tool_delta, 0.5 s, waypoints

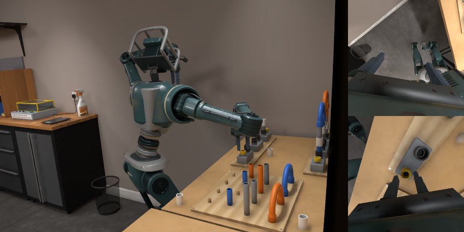R 324 504 1454, 1 100 -1, 97 0 24, 39. L -4 174 1861, 0 100 -1, 25 -1 -97, 110. Base. Camera 585, -2 21 98, 100 8 0

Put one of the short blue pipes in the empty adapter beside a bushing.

R333428467500501500500 L500500500 B500500500
